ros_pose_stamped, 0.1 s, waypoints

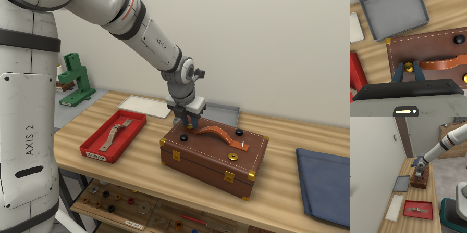R 567 2 936, 32 0 -95, 1 -100 1, 26. Camera 58 -292 1355, 68 48 -56, 56 -83 -1
pose: {position: {x: 0.5671, y: 0.0022, z: 0.9356}, orientation: {x: 0.987, y: 0.006, z: 0.162, w: 0.002}}
gripper: {position: 0.0262}

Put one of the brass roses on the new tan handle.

pose: {position: {x: 0.5668, y: 0.0021, z: 0.9307}, orientation: {x: 0.987, y: 0.011, z: 0.162, w: 0.002}}
gripper: {position: 0.0005}
